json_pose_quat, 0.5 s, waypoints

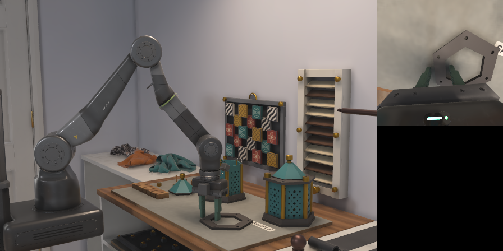R 476 -274 846, 0 0 -100, 39 -92 0, 46. Base. Camera -364 -1486 1325, 53 84 -12, 85 -53 -1
{"arm": {"position": [0.476, -0.274, 0.846], "rotation": [0.001, 0.980, 0.200, 0.001], "gripper": 0.046}, "base": [0.000, 0.000, 0.000]}

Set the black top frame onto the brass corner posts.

{"arm": {"rotation": [0.000, 0.978, 0.207, 0.001], "gripper": 0.017}}
